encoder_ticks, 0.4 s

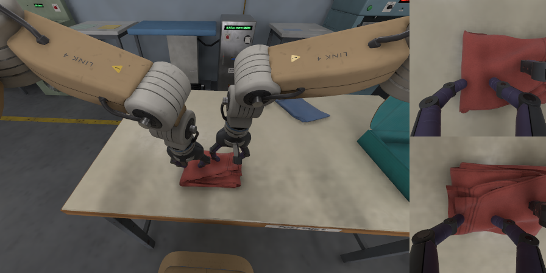R joints 118 -2 -115 89 -63 19 92, 419 -51 45, 11 4 -99, -1 100 4, 42, tips 0 -29 146, 0 29 147. L joints 119 2 -111 110 -65 2 -72, 391 62 44, 27 -6 -96, 1 -100 6, 34, tips 0 26 146, 0 -25 147. Torso joints 385. Base. Camera 115 5 456, 70 4 -71, 6 -100 0
3393,2026,744,3057,1337,2263,3090,42,0,-29,146,0,29,147,3405,2071,789,3294,1312,2066,1225,34,0,26,146,0,-25,147,385,0,0,2048

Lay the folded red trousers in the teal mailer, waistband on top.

3371,2021,736,3053,1344,2242,3091,42,0,-30,146,0,29,147,3383,2060,776,3285,1320,2043,1225,34,0,26,146,0,-25,147,385,0,0,2048
